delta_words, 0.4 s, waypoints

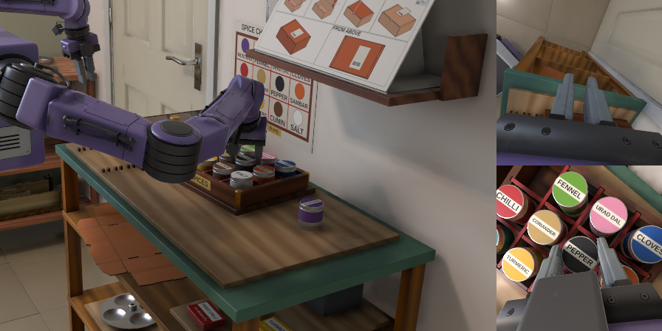R 19 536 1514, 6 84 54, 100 0 -10, 49. L -449 463 1939, 11 98 18, 72 -20 66, 18. Base. Camera 1466, 2 35 94, 100 -5 0

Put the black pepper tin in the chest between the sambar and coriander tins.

R down 7 close 9 L right 0 B500500500
